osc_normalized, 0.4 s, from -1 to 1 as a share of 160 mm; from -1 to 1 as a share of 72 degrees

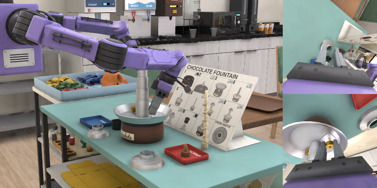R 498 -327 133, -35 21 -91, -51 -86 0, 25. L 684 111 229, 9 -53 -84, 15 -83 54, 26. Base. Camera -310 -1543 537, 51 83 -23, 85 -53 0

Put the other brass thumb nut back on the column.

[0.001, -0.004, -0.059, 0.000, 0.000, 0.000, 0.68, 0.000, 0.000, 0.000, 0.000, 0.000, 0.000, 0.45, 0.000, 0.000, 0.000]
